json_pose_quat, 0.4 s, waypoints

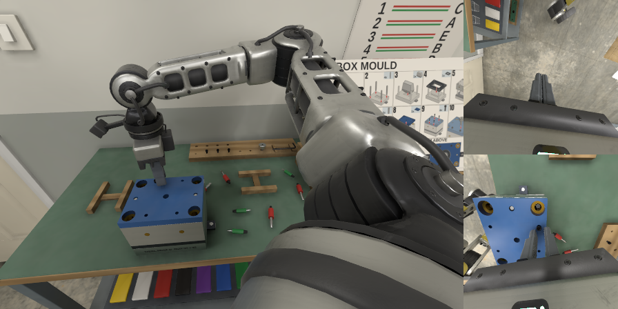R 417 -236 139, 1 0 -100, 82 -58 1, 15. L 335 259 222, 1 0 -100, -71 70 -1, 0. Base. Head -54 36. Camera 90 -71 445, 47 -65 -59, -81 -59 0
{"right": {"position": [0.417, -0.236, 0.139], "rotation": [0.001, 0.888, 0.459, 0.004], "gripper": 0.015}, "left": {"position": [0.335, 0.259, 0.222], "rotation": [0.004, -0.387, 0.922, -0.002], "gripper": 0.000}, "base": [0.000, 0.000, 0.000], "head": [-0.942, 0.637]}

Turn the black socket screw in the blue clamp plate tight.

{"right": {"position": [0.428, -0.213, 0.139], "rotation": [-0.002, 0.876, 0.483, -0.001]}, "left": {"position": [0.336, 0.260, 0.222], "rotation": [0.003, -0.387, 0.922, -0.002], "gripper": 0.005}}
